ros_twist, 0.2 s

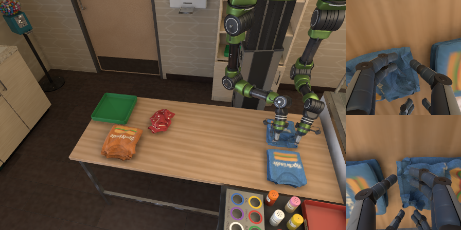R 414 12 62, 0 0 -100, -99 17 0, 23, tips 0 -21 146, 12 19 147, -12 19 147. L 432 141 56, 0 0 -100, 86 -51 0, 23, tips 0 21 146, 12 -19 147, -12 -19 147. Base. Camera 1272 -495 1190, -68 -7 -73, -3 100 -6

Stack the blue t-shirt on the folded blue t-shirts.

right_twist: {linear: {x: -0.004, y: 0.002, z: -0.002}, angular: {x: 0.00, y: 0.00, z: 0.00}}
right_gripper: {position: 0.025}
right_thumb: {thumb_x: 0.000, thumb_y: 0.000, thumb_z: 0.000}
right_index: {index_x: 0.000, index_y: 0.000, index_z: 0.000}
right_middle: {middle_x: 0.000, middle_y: 0.000, middle_z: 0.000}
left_twist: {linear: {x: -0.001, y: 0.000, z: -0.002}, angular: {x: 0.00, y: 0.00, z: 0.00}}
left_gripper: {position: 0.025}
left_thumb: {thumb_x: 0.000, thumb_y: 0.000, thumb_z: 0.000}
left_index: {index_x: 0.000, index_y: 0.001, index_z: -0.005}
left_middle: {middle_x: 0.000, middle_y: 0.000, middle_z: 0.000}
cmd_vel: {linear: {x: 0.000, y: 0.000}, angular: {z: 0.00}}
